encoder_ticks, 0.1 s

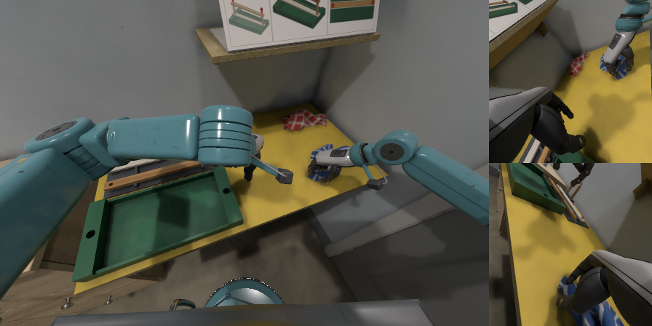R joints 39 62 -36 112 76 -58 -19, 480 -264 15, 0 0 -100, 61 79 0, 15, tips 15 25 125, 15 66 125, 6 44 74. L joints 88 13 -77 123 46 -102 81, 430 -30 140, 0 0 -100, -96 29 0, 23, tips 15 -20 124, 15 -74 126, 6 -44 74. Torso joints 214. Base. Head -2 52. Camera 182 -2 480, 62 -2 -79, -4 -100 0
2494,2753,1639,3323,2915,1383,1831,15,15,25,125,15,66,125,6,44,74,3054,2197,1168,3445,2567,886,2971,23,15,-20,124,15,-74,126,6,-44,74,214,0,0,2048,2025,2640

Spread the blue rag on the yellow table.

2493,2746,1635,3317,2909,1385,1830,6,15,33,124,15,62,125,6,44,74,3054,2196,1169,3443,2568,886,2970,23,15,-20,125,16,-73,125,6,-44,74,214,0,0,2048,2025,2638
